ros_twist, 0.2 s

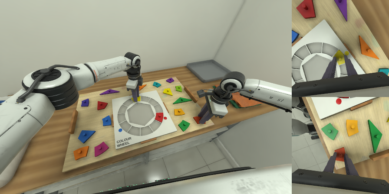R 376 -356 39, 0 0 -100, 94 -35 0, 32. L 576 -9 43, 0 0 -100, 94 -35 0, 32. Base. Camera 148 -11 521, 66 -9 -74, -14 -99 0

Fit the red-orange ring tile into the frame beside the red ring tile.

right_twist: {linear: {x: 0.000, y: 0.000, z: 0.000}, angular: {x: 0.00, y: 0.00, z: 0.00}}
right_gripper: {position: 0.000}
left_twist: {linear: {x: 0.000, y: 0.000, z: 0.000}, angular: {x: 0.00, y: 0.00, z: 0.00}}
left_gripper: {position: 0.032}
cmd_vel: {linear: {x: 0.000, y: 0.000}, angular: {z: 0.00}}
